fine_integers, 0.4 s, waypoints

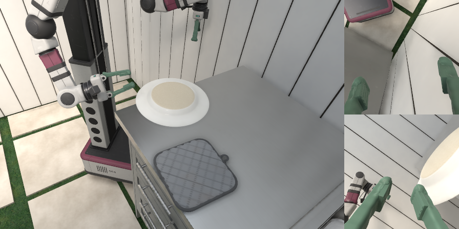R 192 -280 62, 84 52 17, 31 -20 -93, 30. L 372 211 37, 0 0 -100, 0 100 0, 100. Camera 450 -926 568, -10 71 -70, 98 20 7
19151,-27973,6197,-14116,4929,-11178,3042,37161,21146,3742,4,31387,27,10000

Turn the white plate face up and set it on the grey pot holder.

17488,-27568,1892,-11685,8877,-12550,3042,37190,21150,3710,3,31387,26,10000
